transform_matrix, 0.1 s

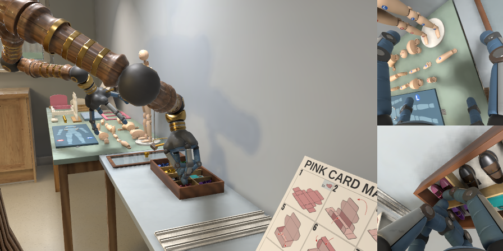R 640 -171 51, 6 -40 -91, 99 13 0, 0, tips 0 35 114, 20 0 178, 1 -8 138, 9 0 159. L 447 467 180, 52 35 -78, 45 -89 -10, 195, tips 0 110 179, 110 0 179, 0 -110 179, -110 0 179. Base. Camera 279 -1301 500, 30 93 -21, 95 -31 0
right matrix: -0.121 0.991 0.055 0.640 0.905 0.133 -0.403 -0.171 -0.407 0.001 -0.914 0.051; gripper: 0.000; thumb: 0.000 0.035 0.114; index: 0.020 0.000 0.178; middle: 0.001 -0.008 0.138; ring: 0.009 0.000 0.159
left matrix: 0.727 0.451 0.517 0.447 0.300 -0.887 0.351 0.467 0.617 -0.100 -0.781 0.180; gripper: 0.195; thumb: 0.000 0.110 0.179; index: 0.110 0.000 0.179; middle: 0.000 -0.110 0.179; ring: -0.110 0.000 0.179
base: 0.000 0.000 0.000

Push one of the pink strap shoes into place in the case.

right matrix: -0.121 0.991 0.055 0.640 0.905 0.133 -0.403 -0.171 -0.407 0.001 -0.913 0.056; thumb: 0.000 0.034 0.121; index: 0.024 0.001 0.181; middle: 0.000 -0.016 0.128; ring: 0.021 0.000 0.146
left matrix: 0.727 0.451 0.518 0.447 0.300 -0.887 0.352 0.467 0.618 -0.101 -0.780 0.180
